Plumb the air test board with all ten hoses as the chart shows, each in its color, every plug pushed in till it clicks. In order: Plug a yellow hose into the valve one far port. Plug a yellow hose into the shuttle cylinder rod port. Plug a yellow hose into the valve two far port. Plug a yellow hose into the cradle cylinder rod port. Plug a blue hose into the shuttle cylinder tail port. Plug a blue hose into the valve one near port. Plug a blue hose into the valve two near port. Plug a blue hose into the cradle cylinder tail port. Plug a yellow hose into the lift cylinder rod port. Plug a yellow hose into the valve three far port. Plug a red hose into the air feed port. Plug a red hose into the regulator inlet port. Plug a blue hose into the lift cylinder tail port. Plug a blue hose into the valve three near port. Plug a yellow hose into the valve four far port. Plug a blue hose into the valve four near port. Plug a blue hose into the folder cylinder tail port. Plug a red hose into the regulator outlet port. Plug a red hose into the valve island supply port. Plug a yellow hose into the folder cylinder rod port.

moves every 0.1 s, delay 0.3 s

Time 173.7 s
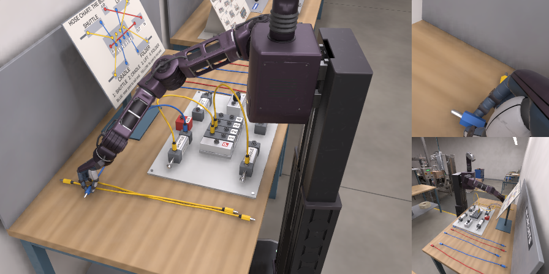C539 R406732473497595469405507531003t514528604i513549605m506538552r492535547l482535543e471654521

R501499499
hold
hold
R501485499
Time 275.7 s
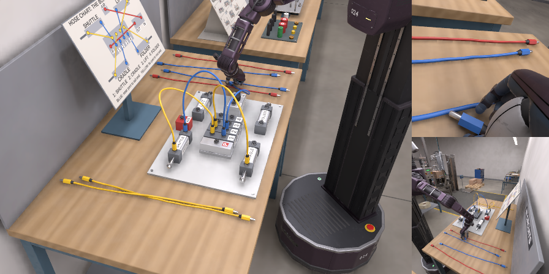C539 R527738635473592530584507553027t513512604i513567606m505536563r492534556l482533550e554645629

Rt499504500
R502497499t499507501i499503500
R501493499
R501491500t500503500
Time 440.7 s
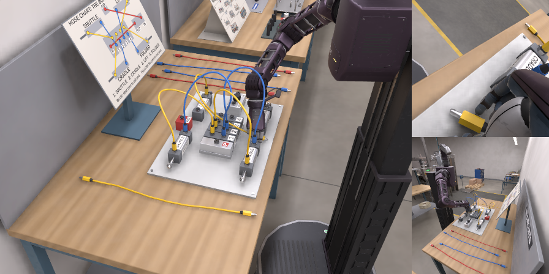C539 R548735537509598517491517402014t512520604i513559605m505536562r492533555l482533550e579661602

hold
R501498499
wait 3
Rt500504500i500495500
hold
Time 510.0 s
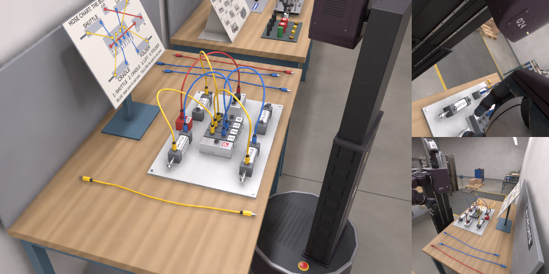C539 R580657640481597484513486402011t513522604i513556605m506536562r492534556l482533551e646618673

hold
hold
hold
hold
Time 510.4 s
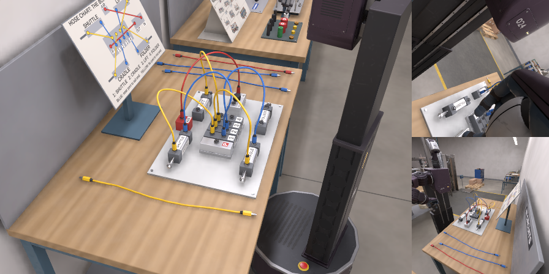C539 R578656639482597484513486402011t513522604i513556605m506536562r492534556l482533551e646618672

hold
hold
hold
R498511501501502496500t500498500i500502500
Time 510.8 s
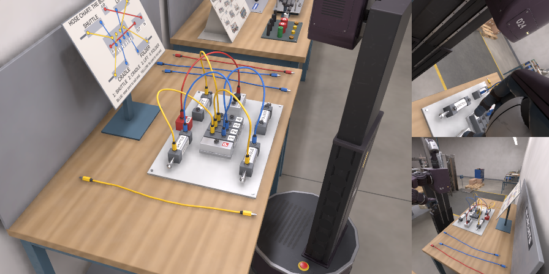C539 R579656639482597484513486402011t513522604i513556605m506536562r492534556l482533551e646618672

R496522504503505491500
R492531509504507485500e482508504
R489536515505509481500e475503506
R486540521506512477500e465500507
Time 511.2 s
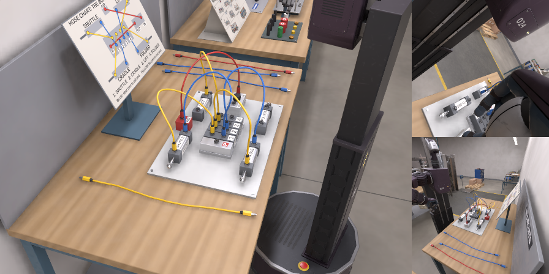C539 R578659639485598485511487402013t513522604i513557605m506536562r492534556l482533551e644619673

R484543524508513475500e459500506
R485549522507512476500e453499504
R487557519506511479500e449500501
R491561514506508484500e452506497
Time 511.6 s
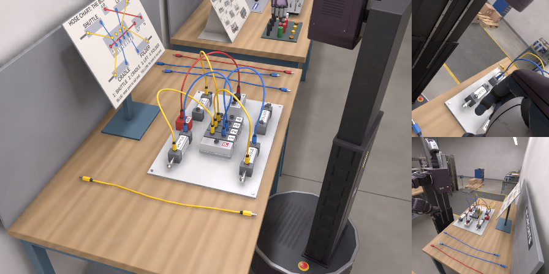C539 R575675647511599492494492400014t513520604i513558605m506536562r492534556l482533551e630621675

R494562509505506489500e457517493
R497562504503504493500e466528489
R498560502502503496500e473535486
R499554500e479536485
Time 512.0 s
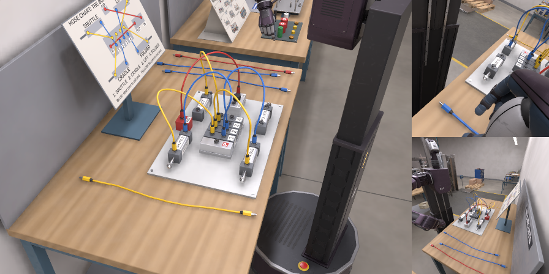C539 R571697654538593496480504402014t513520604i513558605m506536562r492534556l482533551e610623675

R499546499
R500534498
R500526498
R500514498
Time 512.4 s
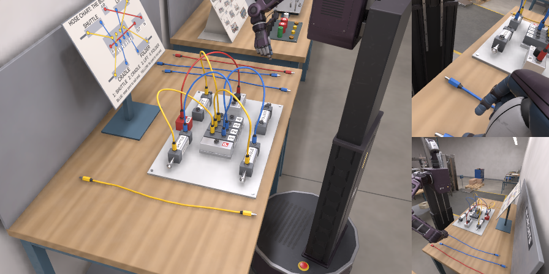C539 R571720656543590496477506403014t513520604i513558605m506536562r492534556l482533551e601637669

hold
hold
hold
hold
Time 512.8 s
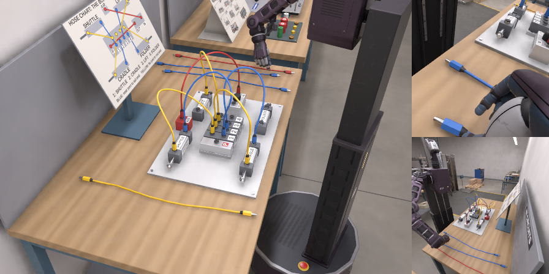C539 R570729656543590496477506403014t513520604i513558605m506536562r492534556l482533551e598643666

hold
R501499499
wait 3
R504507498500499500500
R508514496
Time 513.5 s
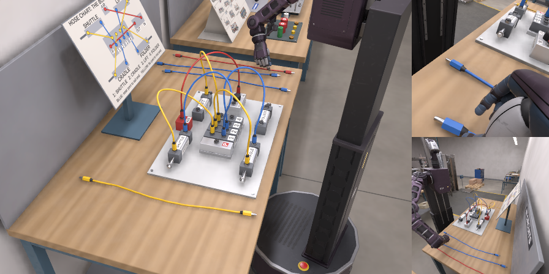C539 R571729656542591496477507403014t513520604i513558605m506536562r492534556l482533551e599643666

R511517496501498500500
R511517496501498500500
R509517497
R507515498
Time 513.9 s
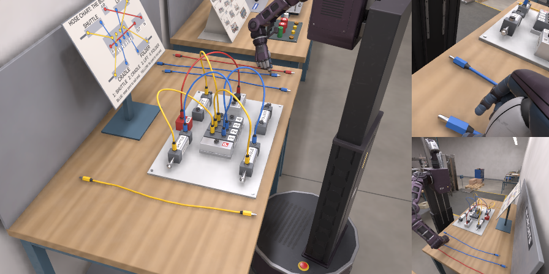C539 R573734655542590497479507403014t513520604i513558605m506536562r492534556l482533551e599645665

R504509499
hold
Ri499503501
hold
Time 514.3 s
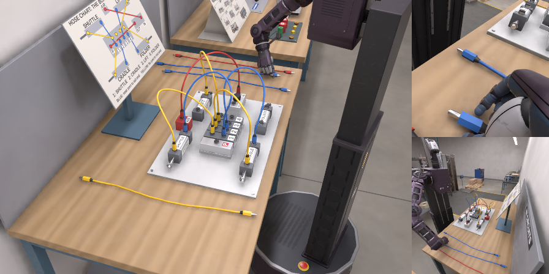C539 R575738654542591497479506402013t513520604i513556604m506536562r492534556l482533551e599649663

hold
Rt500504500i499499501
hold
Rt500504500i500498501
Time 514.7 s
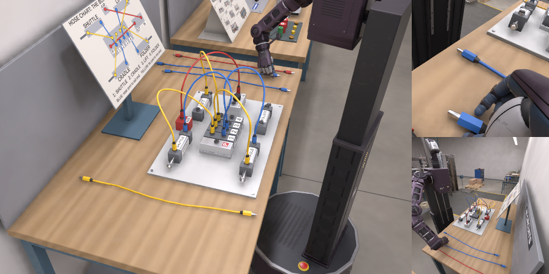C539 R576738654542591497479506402013t513520604i513556604m506536562r492534556l482533551e599649663

Rt500504501i500497501
Rt500503500
Rt500504500i500496500
R504506502t500505500i500495500
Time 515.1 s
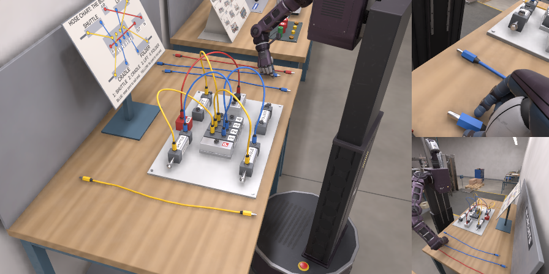C539 R575738654542591497479506402008t513525604i513555605m506536562r492534556l482533551e599649663

hold
Rt500499500i500496500
Rt501511496i502488496r500500499l500500499
Rt502523490i504477490m500500498r500500497l500500498
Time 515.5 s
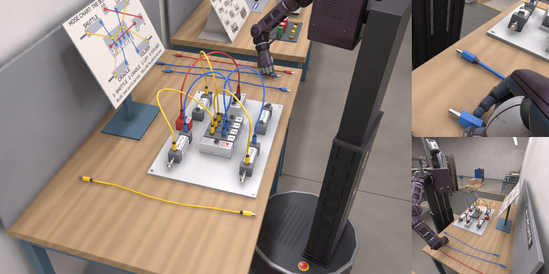C539 R575738654542591496479506402004t513528605i513554606m506536562r492534556l482533551e599649663

Rt504531484i506469483m500500497l501500498
Ri505471485l501500498
Rm500500497r500500498l501500498
Rm500500497r500500498
Rr500500498l500500498
